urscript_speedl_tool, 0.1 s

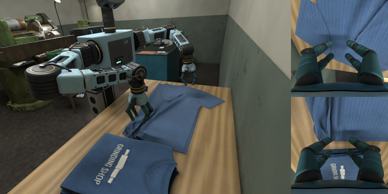R -52 421 587, 0 100 0, 92 0 -40, 40, tips 18 -27 132, 19 29 131, -19 29 131, -19 -28 131. L 275 427 963, 15 99 -6, -91 16 39, 30, tips 19 24 131, 19 -22 130, -19 -22 131, -19 22 130. Base. Camera 536, -3 47 88, 100 6 0

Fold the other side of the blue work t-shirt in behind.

speedl(in_tool([-0.006, 0.139, 0.015, 0.00, 0.00, 0.00]), a=5) # right
rq_move(204) # right
set_thumb([0.000, 0.038, -0.001]) # right
set_index([0.000, -0.031, 0.000]) # right
set_middle([0.000, -0.030, 0.000]) # right
set_ring([0.000, 0.026, 0.000]) # right
speedl(in_tool([-0.002, -0.118, 0.027, -0.17, 0.01, 0.00]), a=5) # left
rq_move(183) # left
set_thumb([0.000, 0.014, 0.007]) # left
set_index([0.000, -0.032, 0.012]) # left
set_middle([0.000, -0.030, 0.012]) # left
set_ring([0.000, 0.032, 0.012]) # left
set_base([0.000, 0.000, 0.00])
